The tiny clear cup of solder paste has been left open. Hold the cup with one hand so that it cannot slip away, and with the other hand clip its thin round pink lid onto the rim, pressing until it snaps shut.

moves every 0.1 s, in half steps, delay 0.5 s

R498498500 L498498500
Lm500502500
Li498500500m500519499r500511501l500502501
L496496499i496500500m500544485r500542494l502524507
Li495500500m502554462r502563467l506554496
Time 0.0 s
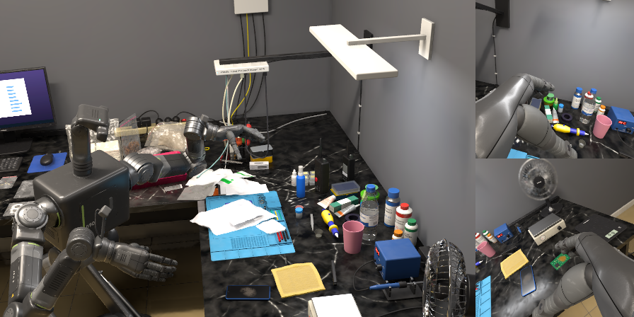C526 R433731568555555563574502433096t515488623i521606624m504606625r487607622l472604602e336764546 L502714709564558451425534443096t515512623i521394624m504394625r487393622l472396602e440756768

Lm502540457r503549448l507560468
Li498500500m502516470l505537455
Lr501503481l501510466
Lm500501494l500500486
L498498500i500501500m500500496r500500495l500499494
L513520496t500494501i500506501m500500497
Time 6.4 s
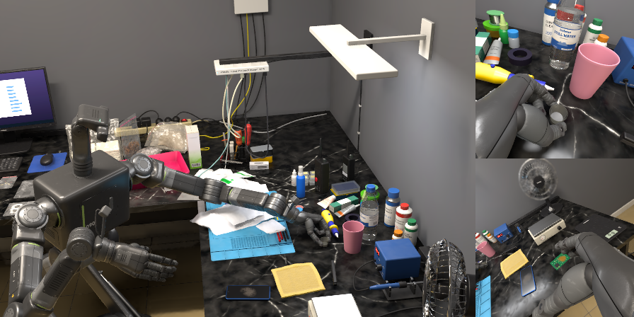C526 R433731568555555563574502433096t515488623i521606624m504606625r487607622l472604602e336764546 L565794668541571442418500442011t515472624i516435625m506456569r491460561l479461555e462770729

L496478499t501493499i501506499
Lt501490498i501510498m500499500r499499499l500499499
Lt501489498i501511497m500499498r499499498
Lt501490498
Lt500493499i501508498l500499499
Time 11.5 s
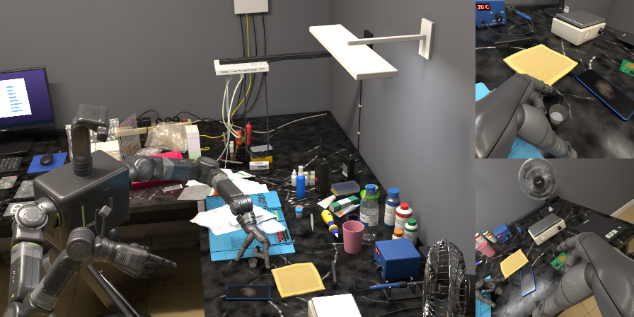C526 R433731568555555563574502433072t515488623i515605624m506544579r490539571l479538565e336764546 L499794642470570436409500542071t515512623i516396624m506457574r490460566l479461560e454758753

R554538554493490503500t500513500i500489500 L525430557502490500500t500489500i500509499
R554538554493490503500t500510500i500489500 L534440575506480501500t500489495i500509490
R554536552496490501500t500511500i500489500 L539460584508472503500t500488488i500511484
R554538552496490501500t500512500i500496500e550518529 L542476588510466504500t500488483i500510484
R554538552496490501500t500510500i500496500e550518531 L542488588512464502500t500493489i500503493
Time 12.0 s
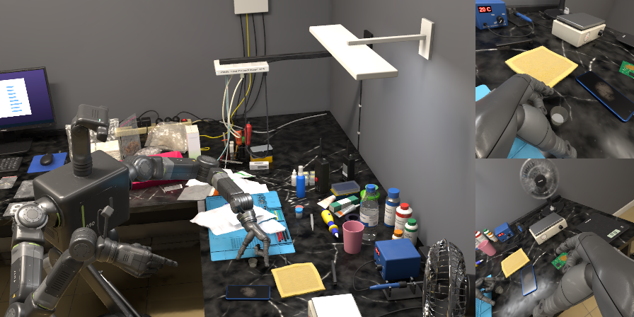C526 R435733570554556564576502435062t515492624i515595626m506544575r490540567l478539560e338765547 L500791643471570435409500542063t515508624i516402626m506457574r490460566l479461560e455756754

R554538552496490501500t500504500i501491499m500500499r500500499l501500499e548514530 L542494586512464502500t500496493i500502497e482408511
R554536552496490501500t500498500i500499500m501500500r499500500e546508528 L541496584510464502500t500497499i501503499m500500499r500500499e481434507
R554536552494490501500t500502500i500501500r499500500e548506530 L542494586510462502500t500500499i500500499m501500500r500499500
R552536551494490501500r500500501e547506532 L540494586512462502500t500499499i500500499m501500500
R552538551496490501500m499500500r501500500 L543494584512462502500m500500501
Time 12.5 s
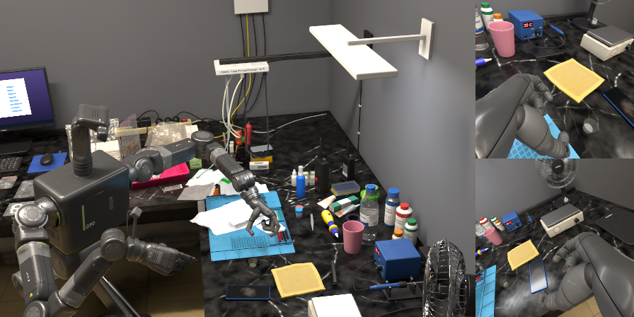C526 R450743584546560566581501442035t515511625i515579626m506544575r490540566l478539560e350768552 L509778662482573434403497523033t516487613i516421611m506457574r490460566l479461560e451731764

R554538554496490501500m499500500e542492525 L543496584512462502500i500501500
R554538552495492503500e539480519 L541496582510464502500r500501500
R555538550493492503500 L541496584512464502500
R552538551494490501500 L543496584512462502500
R552536551496490501500 L543494584512462502500
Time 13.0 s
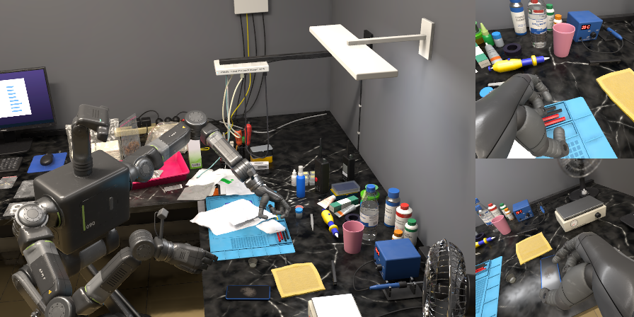C526 R466755600538564567587500451028t515517625i515576625m507543574r490540566l479539559e365771562 L523778687504580440401494486028t516483607i516423607m507457574r490459566l479461560e446711767

R554538552496490501500 L543494584512464502500
R550540551496492501500 L541496582510464502500
R546544552496492501500e540486539 L541500582510462502500
R538550551e534480528 L541510582512462502500
R529552545498496500500e525478518 L533526572510468502500
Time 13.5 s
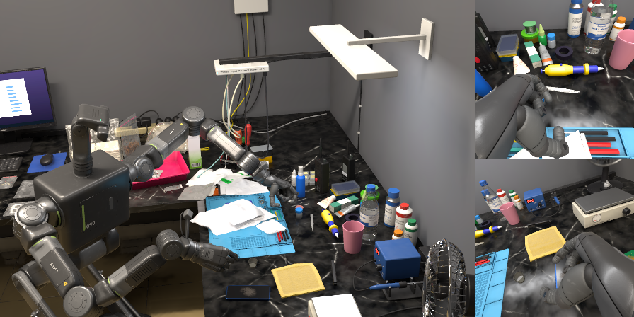C526 R479765612531568567591500458028t515517625i515576625m506543574r491540566l479539559e374768567 L534778707519585451410495457027t516482606i516424607m506457575r490460566l479461560e445709767

R518550536e518486515 L512548549506482501500
R510538526e512492512 L498552524504492501500
R502518512 L492530509
L494506501
L496496499500500498500
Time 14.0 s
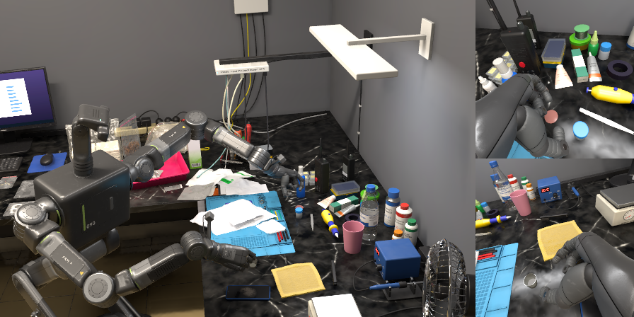C526 R493779627524571567594500466028t515517625i515576625m506543574r491540566l479539559e386763578 L548780732531590469432499427027t516482606i516424607m506457575r490460566l479461560e448717766

hold
hold
hold
hold
R494496499
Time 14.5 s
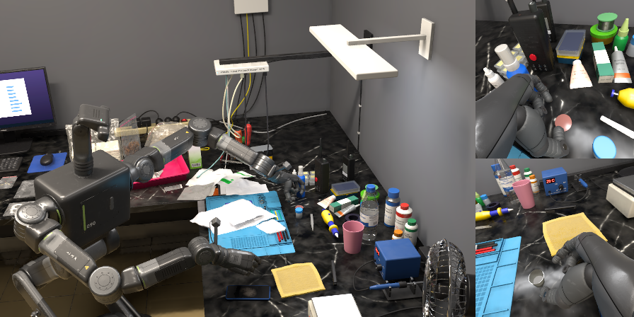C526 R496785632524571567594500467028t515517625i515576625m506543574r491540566l479539559e387762579 L548788737532591473436500423027t516482606i516424607m506457575r490460566l479461560e449720766

R494494499
hold
hold
hold
R503514517e511490508 L503522494
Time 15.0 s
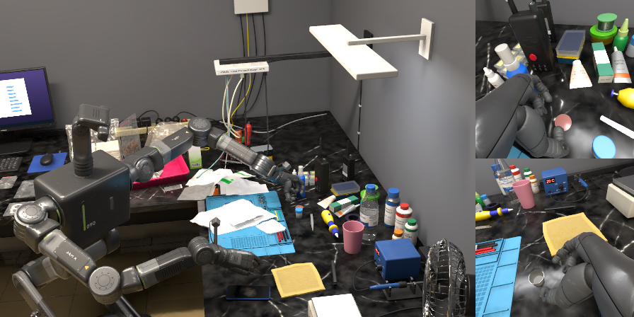C526 R495785632523571567594500467028t515517625i515576625m506543574r491540566l479539559e387762579 L548788737533591473436500423027t516482606i516424607m506457575r490460566l479461560e449720766

R509530534e518482515 L508544489
R510534536e519482517 L506550491
R508524526e516482515 L503532496
R503518519e514488512 L498518498
R501512516e512492512 L496512497
R501508508e509496510
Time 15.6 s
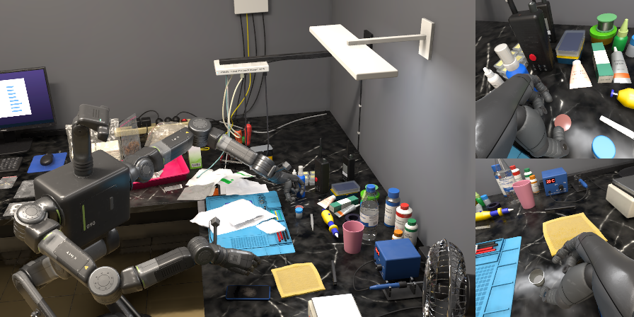C526 R495786632524571567594500467028t515517625i515576625m506543574r491540566l479539559e387762579 L549789737533591473436500423027t516482606i516424607m506457575r490460566l479461560e450722766

hold
L498498502
hold
hold
Lt500501500
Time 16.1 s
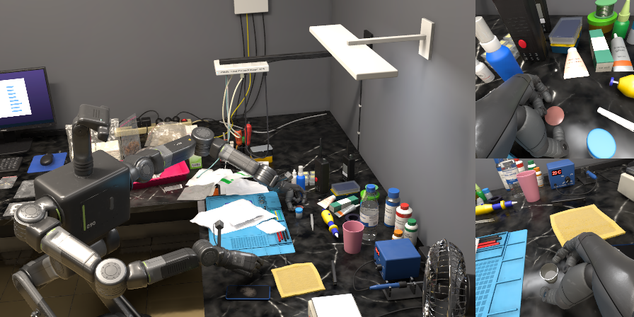C526 R498793640524571567594500467028t515517625i515576625m506543574r491540566l479539559e391758582 L550799735533591473436500423027t516482606i516424607m506457575r490460566l479461560e451731765

L496498499
L496500499i500499500
hold
hold
L496502499
L496504499
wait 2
Rt500506500i500494500 Lt500495500i500505500
R498500500t500511500i500489500e504492503 L498502500t501489500i501511500
Rt500504499i500496499e504490501 Lt499498500i500502500m500500499
Rt500501500i500499500 Lt499497499i500502499m500500497r500499498l500499498
Rt499500500i500499500 Lt499496499i500503499r500500497l501500497
Rt500505499i500495499m500500499 Li501505499m500500497r500500497l501500497
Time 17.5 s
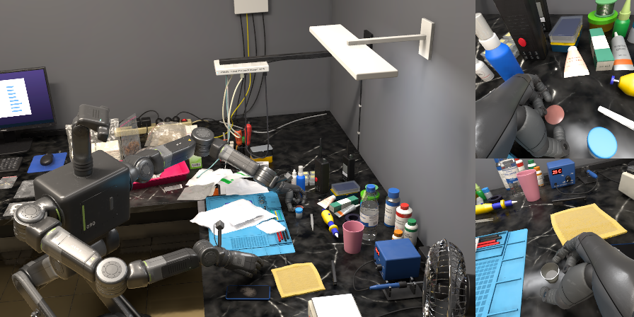C526 R498794640524571567594500467028t515517625i515576625m506543574r491540566l479539559e391758583 L550799736533591473436500423027t517482606i516423607m506457575r490460566l479461560e451731765

Rt500502500i500498500m501500500 Lt500495499i501504499m500500497r500500497l501499498
Rt500501500 Lt500494499i501505499m500500497r500500497l501500498
R498498500t500504499i500496499m500500499r499500499 Lm500500497r500500497l500500498
R498500500t501510498i501491498m500500497r500500497l500500498e504492501 L498498502m500500497r500500497l500500498
Rt501511497i501490497r500500497e504490501 L498492502i501506498m500500497r500500497l500500498
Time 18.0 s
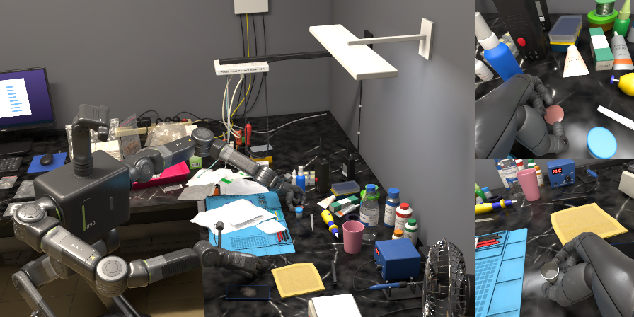C526 R498794640523571567594500467018t515524625i516570625m506543574r491540566l479539559e392757582 L550800735533591473436500423017t518475605i517431607m506456572r490460564l479461558e451731764

Ri501491498m500500497r500500497l501500497 L496482499m500500497l500499498
Ri501491498m500500497r500500497 L496472499m500500497r499499498l500499498
Rm500500497r500500497l501501497 L496468499t500497499i500503499m500499498
Rm500500497r500500497 L498466500m500499500r499498500l500499500
Rm500500497r500500497l500500498 L498466500m500500502l500500501
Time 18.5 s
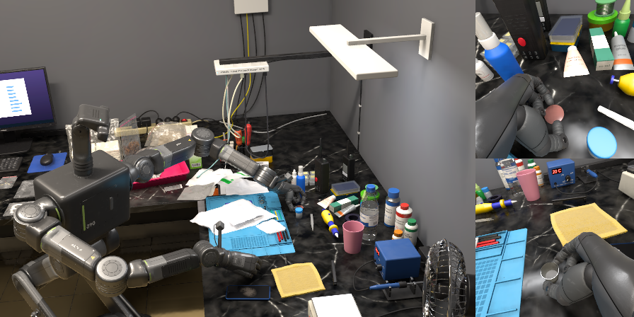C526 R498794640523571567594500467011t515529624i516566625m507543572r490540564l479539558e392756582 L550799736533591473436500423016t518474606i517431607m506456567r491460559l479460554e451731765

Rt500508498m500500497r500501497l500500498 L498478500r500499501
L498490500m500500502r500500501l500501501
Rm500501497l500501499
hold
Rr499501499l500501499 L496490499
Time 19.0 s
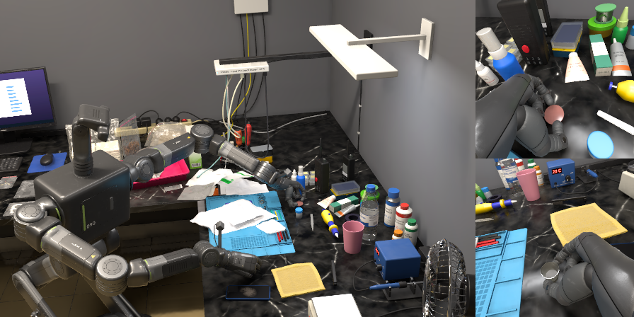C526 R498794640524571567594500467010t515529623i516566625m507544568r490540560l479540554e392755582 L550794736533591473436500423016t517474606i517431607m506456564r490459557l478459552e451727765

L493456495500502500500
L488422484500508500500
Rr500502499l500501499 L473426457500518500500r500500501l501500501
L457454432500528500500
L451482417500534500500
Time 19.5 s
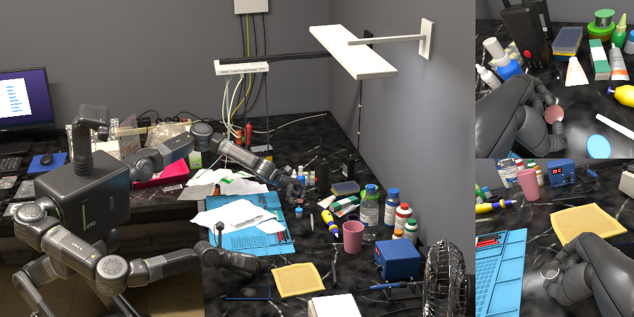C526 R498794640524571567594500467011t515529624i516565625m507545563r490541557l479540552e392755582 L550791736533591473436500423016t517474606i517431607m506456567r490458559l478460553e450726765

L450492413500536500500
L450498413500538500500r500500499l500499499
L450498413498536500500
L450498411498536500500e505502497
L448498408500538502500l501500500
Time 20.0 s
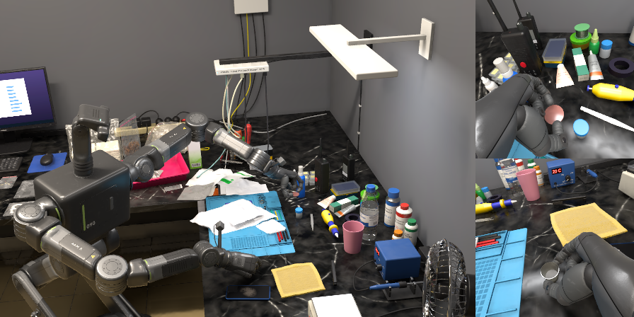C526 R498794640524571567594500467011t515529624i516565625m507545563r490543556l478542551e392755582 L544778725529591469426500433016t517474606i517431607m506456567r490458559l479460554e448715766

L448500410500538502500r500500501
L448500410498536500500
L450498411498536500500
L450498411500536500500
L450498411500536500500
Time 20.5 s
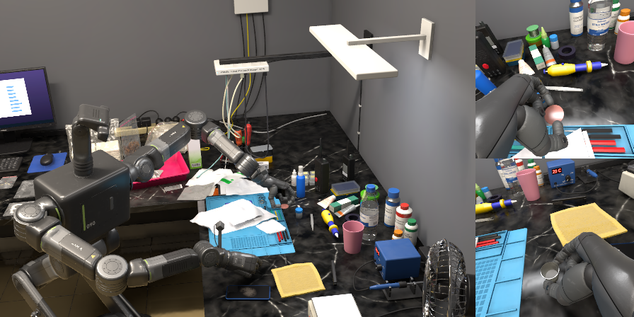C526 R498794640524571567594500467011t515529624i516565625m507545563r490543556l478542551e392755582 L531778702517591461408501461016t517474606i517431607m506456567r490458559l478459553e447712766

L450498411500536500500
L452498411500536500500
L450500409498536500500
L450506411498536500500
L453514417500534500500
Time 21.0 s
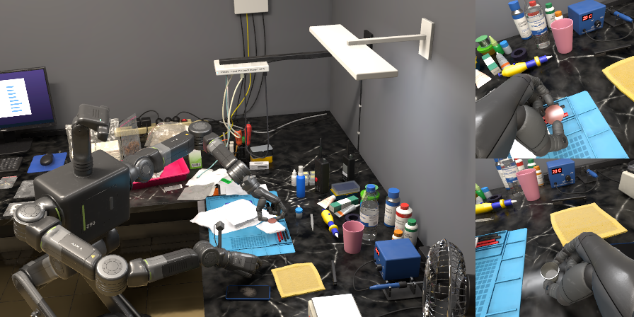C526 R498794640524571567594500467011t515529624i516565625m507545563r490543556l478542551e392755582 L517779678503591458400500493016t517474606i517431607m506456567r490458559l479459553e450724765

L467530442500524500500
L483540471500512500500
L491530492
L496510499
hold
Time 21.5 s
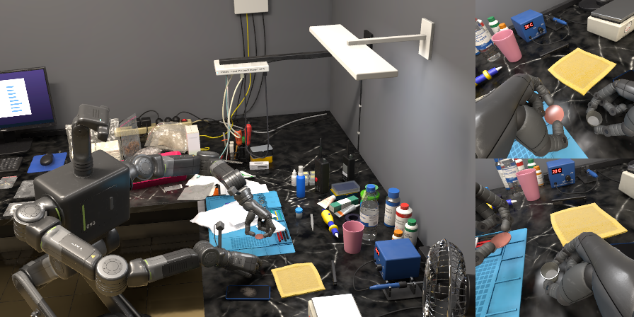C526 R498794640523571567594500467011t515529624i516565625m507545563r490543556l478542551e392755582 L504780654489590459403500526016t517474606i517431607m506456567r490458559l479459553e456751755

hold
hold
hold
L490506476
L482514452
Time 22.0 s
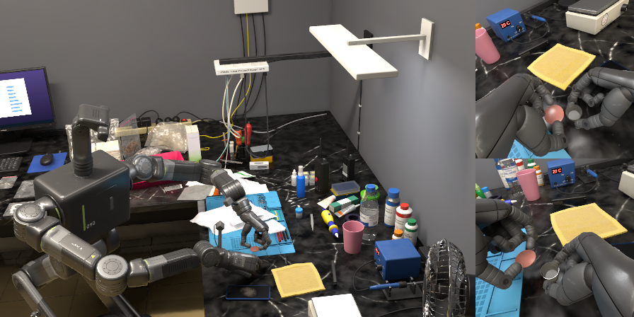C526 R498794640524571567594500467011t515529624i516565625m507545563r490543556l478542551e392755582 L501787649485591460406500534016t517474606i517431607m506456567r490458559l479459553e457758749

L481518454
L488516474
L493514491
L496512497
L498506500
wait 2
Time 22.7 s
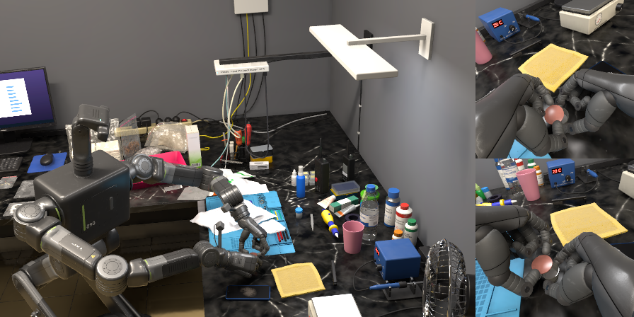C526 R498794640523571567594500467011t515529624i516565625m507545563r490543556l478542551e392755582 L498790641485591460406500534016t517474606i517431607m506456567r490458559l479459553e458765742

Lt501498499i500502499
Lt500499500i500501500
Lt500501500i500499500
Lt499502500
Lt500503500i500497500
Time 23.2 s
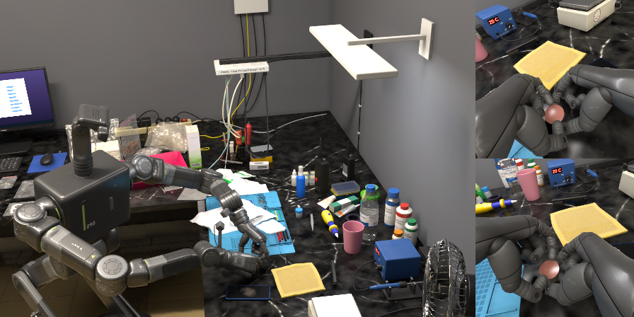C526 R498794640523571567594500467011t515529624i516565625m507545563r490543556l478542551e392755582 L498792640485591460406500534016t517474606i517431607m506456567r490458559l479459553e458766742

Lt499504500i499496500m500501503r500500502l500501502
Lm500501505l500501504
hold
Lt500501500r500500502
Lm500500501
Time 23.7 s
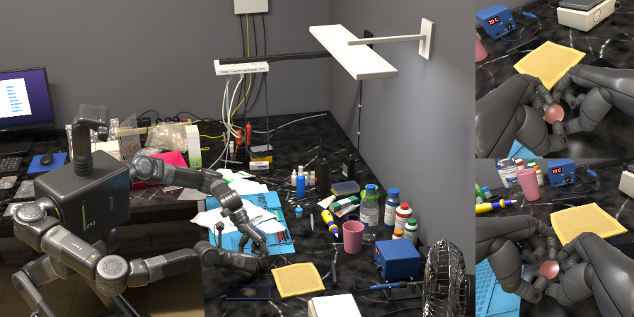C526 R498794640523571567594500467011t515529624i516565625m507545563r490543556l478542551e392755582 L498792640485591460406500534017t517475606i517430607m506456567r490458559l479459553e458766742

hold
L498492500r500501501
L498486500
L498478502499502496500m500500501r500501501l500501501
L498474502497502493500m500500502r500500502l500500501
L497472504492506485500r500500502l500500501
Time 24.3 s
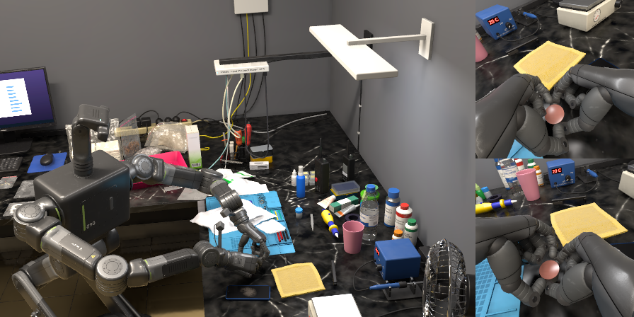C526 R498794640523571567594500467011t515529624i516565625m507545563r490543556l478542551e392755582 L498792640485591460406500534022t517479606i516427608m506457572r490459563l478460557e458766742

L497470506490508476500l501500501e490480533
L496470510489510470500
L495472507488510472500
L495482503493508481500
hold
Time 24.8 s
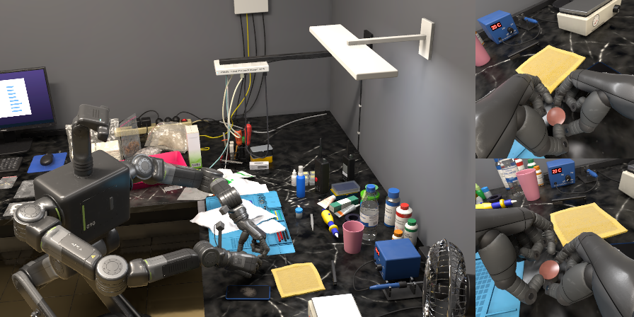C526 R498794640523571567594500467011t515529624i516565625m507545563r490543556l478542551e392755582 L498788641488590459406503535022t517479606i516427608m506457573r490460565l478461558e458764744

hold
hold
hold
Lt512494503i500492504m500499506r500500502
Lt536476501i501467508m499490531r500502515l500502505
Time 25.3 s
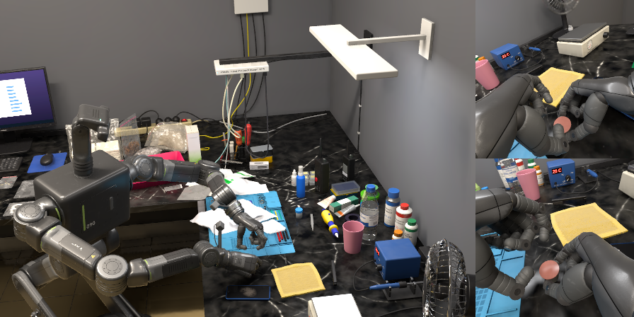C526 R498794640523571567594500467011t515529624i516565625m507545563r490543556l478542551e392755582 L498782642504588452412526541022t517479606i516427608m506457574r490460566l479461559e455760751

Lt548456490i503449501m497448551r496477547l497494528
Lt537442475i506450490m498404529r492426547l487460544
Lt507441467i509465483m499408496r493397511l478424523
Lt488459475i507484489m500447479l484426496
Lt489482488i504495496r501475487l496458483
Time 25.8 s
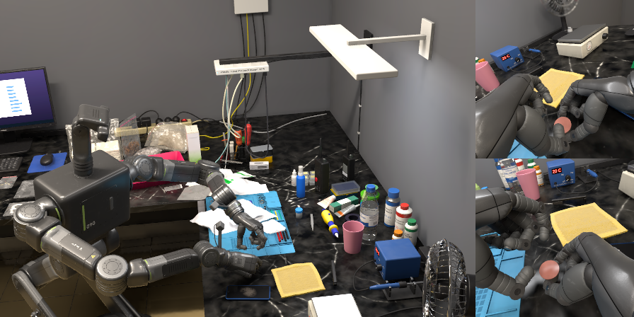C526 R498794640523571567594500467011t515529624i516565625m507545563r490543556l478542551e392755582 L499782642504588452412526541022t520478607i516425609m506457575r490460566l479461559e455760751

Lt495499501i498511510m501500500r500498498l501489491
Lt497514510i491538525m500537518r501525515l501505504
Lt488528514i491569526m500586506r503568511l506541516
Lt477539508i495573513m501593469r506591476l515573496
Lt469541496i500553500m503560452r506566450l516568467
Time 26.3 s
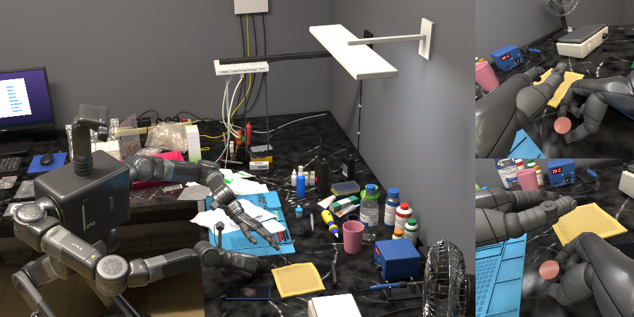C526 R498794640523571567594500467011t515529624i516565625m507545563r490543556l478542551e392755582 L499782642504588452412526541030t565403577i525360601m504355610r483364606l459392597e455760751

Lt477529494m502519466r503526457l505536461
Lt487516495l505508475
Lt495504498i500504499m500500494r500501493l503500493
L498500500t497503498i500503499m500500496r500500496l501500495
L498514500t498502498
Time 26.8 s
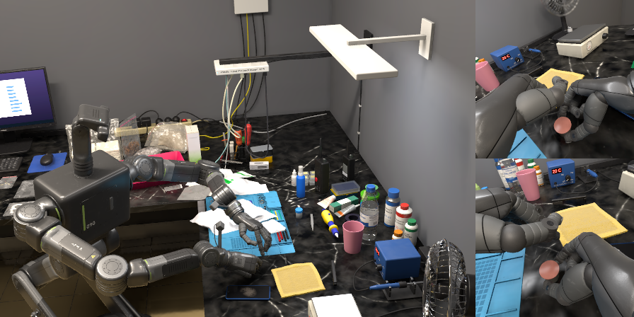C526 R498794640523571567594500467011t515529624i516565625m507545563r490543556l478542551e392755582 L499783642504588452412526541000t546425589i516425629m504438612r487434613l473425603e455760751

L498528500
L496530499
L496522501
L496518501
L496518501i500502500
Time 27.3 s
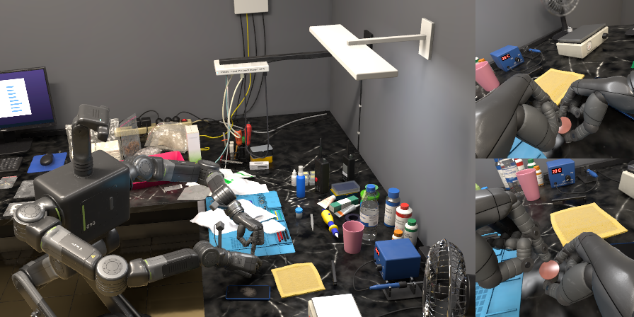C526 R498794640523571567594500467011t515529624i516565625m507545563r490543556l478542551e392755582 L499783642504588452412526541000t522455581i517452625m506456575r490460567l478462561e455761751

Ri501490497 L496526501
L495532503i500501500
L495532503i500498501
hold
L496530501
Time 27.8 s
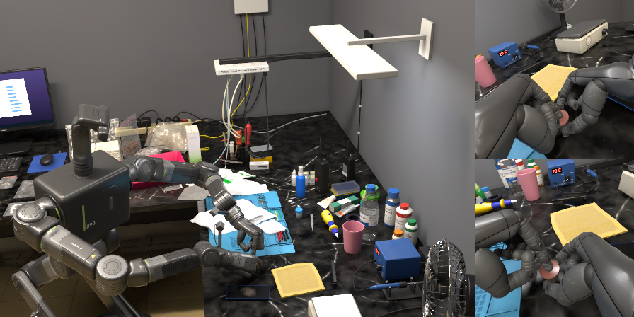C526 R498794640523571567594500467011t515529623i515566625m507545563r490543556l478542551e392755582 L498788642504587451413527541000t521456580i517452624m506456574r490460567l478462559e454763751

hold
Rt500505499i502492498 L496528499
Rt500502500i501497500 L498518500i499499500
Rt500499500i500501500 L498506500
Rt500499500 L500496498
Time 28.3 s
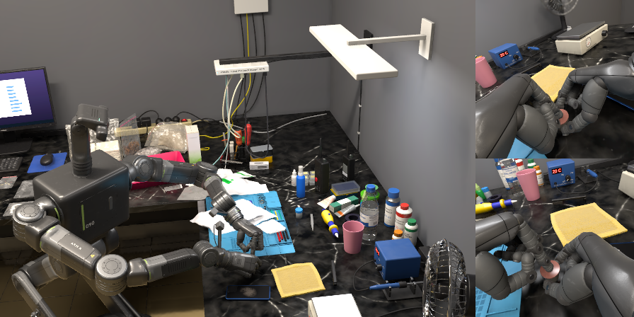C526 R498794640524571567594500467011t515530623i515566625m507545563r490543556l478542551e392755582 L498789642505587450413529540000t521456580i518452625m506456574r490460567l478462559e453763752

R498496498t500498500i500502500 L500482502502498502500i499498501
R494490489t500498500i500503500 L504460513497496506500
R488486478t500494500i500506500m500500502r500499501l500499501 L508444526494494511500i500499500
R483482467t500488500i500511500m500499506r500499502 L512448538491492515500
R483482459504500499500t500485500i500513500m500498507r500498506l501498505 L514460549491492519500
R477480443513500496500t500488500i500510500m499499507r500499504l501499504 L517468554490490521500i500501500
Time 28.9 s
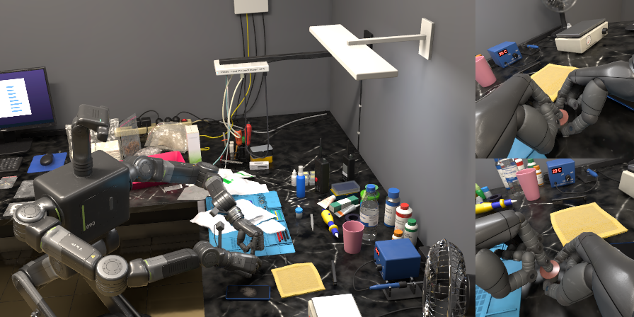C526 R498795640523571567594500467013t515528624i515568625m507545563r490543556l478542551e392755582 L499788642504588452412526540000t521456580i517453624m506456574r490460567l478462559e454763751

R471478428519500493500m499500505 L519472554490488521500i500502500e489396541
R467478417524500490500r500498503l500500502 L518474552490488521500i500501500
R469480420528500489500m500501502r500498503 L516472549490490521500i500499500
R472484426528500490500r500499503l500500502 L514474547491492519500
R477486441522500491500l500500502 L513478541491492515500
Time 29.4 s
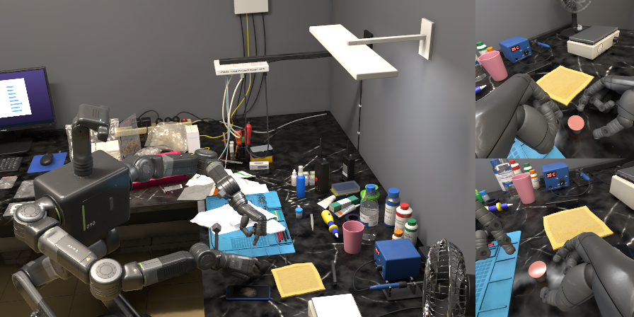C526 R495790631524568569594500467035t515512624i515582625m507543570r490541561l479540555e387755574 L502777652495584445407516532000t521456580i517452624m506456574r490460567l478462559e453746760

R485490467513500496500r500501502 L510486526494494509500i500498501
Rl500500502 L502494511i500498501
hold
R498498500
hold
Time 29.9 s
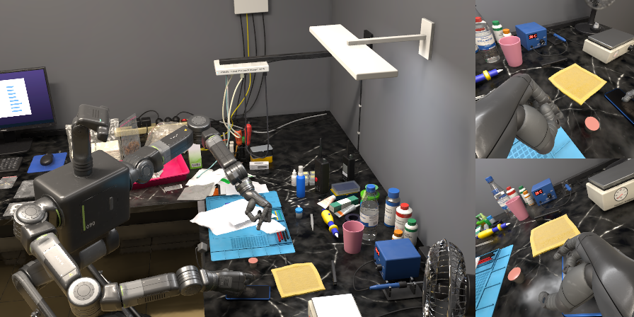C526 R489786613529550581594500466039t515510624i515584625m506544574r490539564l478540557e376761564 L506771663487578438403502524000t521456580i518454624m506456574r490460567l478462559e450717765

hold
Rl501499500
hold
hold
hold
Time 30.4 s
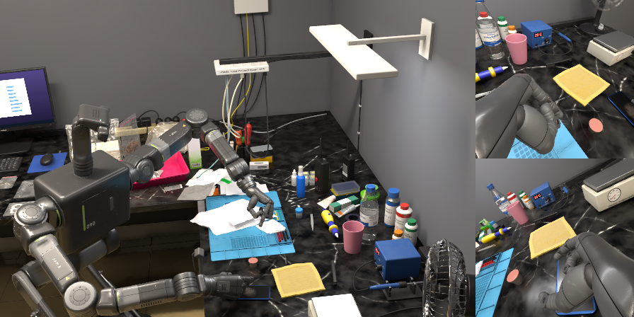C526 R488785610530547583594500466039t515510624i515584625m506544574r490540566l478540559e373763563 L507770666486576437402500522000t521456580i518452625m506456574r490460567l478462559e449710764

hold
hold
hold
hold
hold
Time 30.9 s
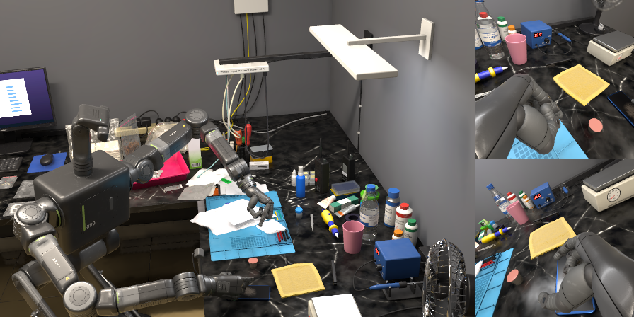C526 R488785610530547583594500466039t515510624i515584625m506544574r490540566l479539560e373763563 L507770666486576437402500522000t521456580i518452625m506456574r490460567l478462559e449710764

hold
hold
hold
hold
hold
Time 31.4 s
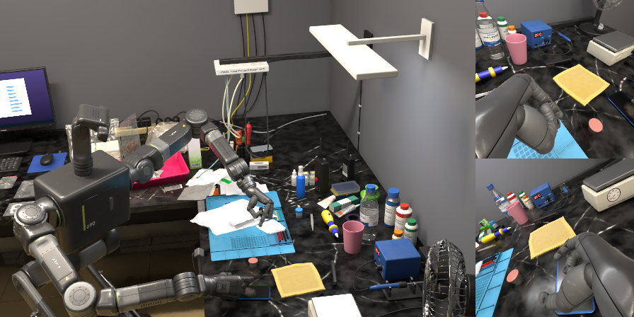C526 R488785610530547583594500466039t515510624i515584625m506544574r490540566l479539560e373763563 L507770666486576437402500522000t521456580i518452625m506456574r490460567l478462559e449710764

done
